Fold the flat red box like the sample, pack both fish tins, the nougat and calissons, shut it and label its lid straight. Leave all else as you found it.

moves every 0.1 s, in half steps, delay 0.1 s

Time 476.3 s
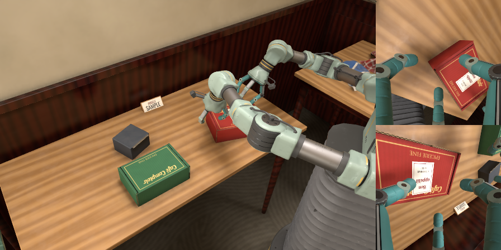C542 R563704532448583478414449510077t500452647i540523646m460523646e656681557 L522706499489593536473462589074t500545646i539478646m461478647e558650413

R581454528498498499500t500501500
R567462523498498499500 L501498496
R556470518
R538480511
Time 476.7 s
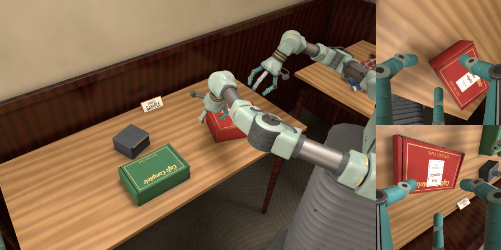C542 R576697537449583476414450510076t500454647i540523646m460523646e669677561 L522706499489593536473462589074t500545646i539478646m461478647e557650413

hold
R506494500
hold
hold
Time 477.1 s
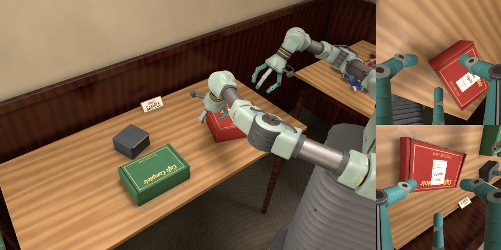C542 R580695538449583476414450510076t500454647i540523646m460523646e673675562 L522706499489593536473462589074t500545646i539478646m461478647e558650413

hold
hold
hold
hold
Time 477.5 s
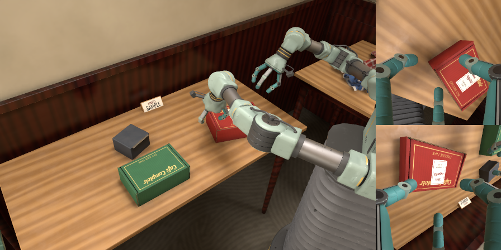C542 R580695538449583476414450510076t500454647i540523646m460523646e673675562 L522706499489593536473462589074t500545646i539478646m461478647e558650413

hold
hold
hold
hold
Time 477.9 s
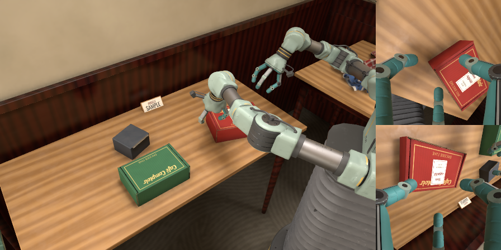C542 R580695538449583476414450510076t500454647i540523646m460523646e673675562 L522706499489593536473462589074t500545646i539478646m461478647e558650413

done
